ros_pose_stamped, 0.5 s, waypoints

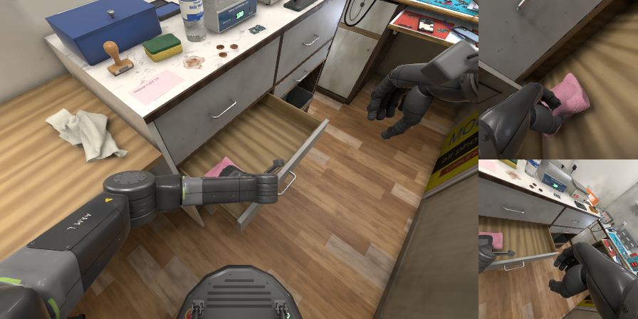R 399 -254 992, 0 0 -100, 100 9 0, 28, tips 14 26 125, 21 68 125, 4 68 125, -12 69 122, -28 71 109. L 473 23 604, 10 12 -99, -66 -74 -15, 8, tips 17 -38 123, 20 -62 126, 5 -60 125, -13 -57 123, -30 -61 111. Base. Head 0 48. Camera 144 -3 1262, 55 0 -84, 0 -100 0
right_pose: {position: {x: 0.3985, y: -0.2544, z: 0.9917}, orientation: {x: 0.675, y: 0.738, z: 0.001, w: 0.000}}
right_gripper: {position: 0.0278}
right_thumb: {thumb_x: 0.0145, thumb_y: 0.0255, thumb_z: 0.1248}
right_index: {index_x: 0.0209, index_y: 0.0685, index_z: 0.1253}
right_middle: {middle_x: 0.0039, middle_y: 0.0682, middle_z: 0.1253}
right_ring: {ring_x: -0.0123, ring_y: 0.0688, ring_z: 0.1219}
right_little: {little_x: -0.0280, little_y: 0.0706, little_z: 0.1093}
left_pose: {position: {x: 0.4728, y: 0.0235, z: 0.6039}, orientation: {x: -0.931, y: 0.356, z: -0.025, w: 0.073}}
left_gripper: {position: 0.0076}
left_thumb: {thumb_x: 0.0175, thumb_y: -0.0381, thumb_z: 0.1231}
left_index: {index_x: 0.0199, index_y: -0.0616, index_z: 0.1257}
left_middle: {middle_x: 0.0051, middle_y: -0.0598, middle_z: 0.1255}
left_ring: {ring_x: -0.0130, ring_y: -0.0574, ring_z: 0.1227}
left_little: {little_x: -0.0296, little_y: -0.0612, little_z: 0.1108}
base: {forward: 0.0000, left: 0.0000, turn_left: 0.000}
head: {pan: 0.000, tilt: 0.838}

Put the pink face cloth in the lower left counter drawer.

right_pose: {position: {x: 0.3986, y: -0.2541, z: 0.9917}, orientation: {x: 0.675, y: 0.738, z: 0.001, w: 0.000}}
right_thumb: {thumb_x: 0.0151, thumb_y: 0.0260, thumb_z: 0.1245}
right_index: {index_x: 0.0210, index_y: 0.0689, index_z: 0.1254}
right_middle: {middle_x: 0.0039, middle_y: 0.0682, middle_z: 0.1254}
right_little: {little_x: -0.0279, little_y: 0.0707, little_z: 0.1092}
left_pose: {position: {x: 0.4736, y: 0.0249, z: 0.6001}, orientation: {x: -0.933, y: 0.357, z: -0.012, w: 0.041}}
left_gripper: {position: 0.0450}
left_thumb: {thumb_x: 0.0154, thumb_y: -0.0170, thumb_z: 0.1241}
left_index: {index_x: 0.0211, index_y: -0.0773, index_z: 0.1250}
left_middle: {middle_x: 0.0036, middle_y: -0.0768, middle_z: 0.1252}
left_ring: {ring_x: -0.0120, ring_y: -0.0765, ring_z: 0.1217}
left_little: {little_x: -0.0278, little_y: -0.0788, little_z: 0.1092}
base: {forward: -0.0001, left: -0.0001, turn_left: 0.000}
